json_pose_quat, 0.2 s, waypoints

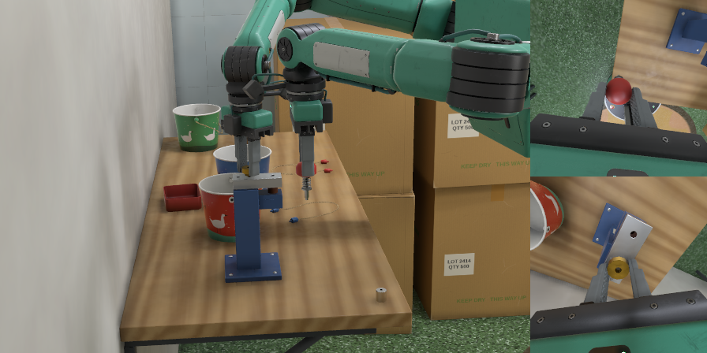R 620 -86 225, 1 1 -100, -43 90 0, 28. L 563 143 292, -1 0 -100, -18 -98 0, 34. Base. Camera 942 1497 734, -21 -93 -31, -97 23 -3
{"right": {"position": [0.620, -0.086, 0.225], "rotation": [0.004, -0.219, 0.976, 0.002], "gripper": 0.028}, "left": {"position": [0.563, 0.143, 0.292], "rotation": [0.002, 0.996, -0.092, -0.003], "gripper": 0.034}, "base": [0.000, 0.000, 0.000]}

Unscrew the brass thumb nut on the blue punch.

{"right": {"position": [0.618, -0.089, 0.224], "rotation": [0.000, -0.445, 0.896, -0.001], "gripper": 0.000}, "left": {"position": [0.562, 0.143, 0.292], "gripper": 0.024}}
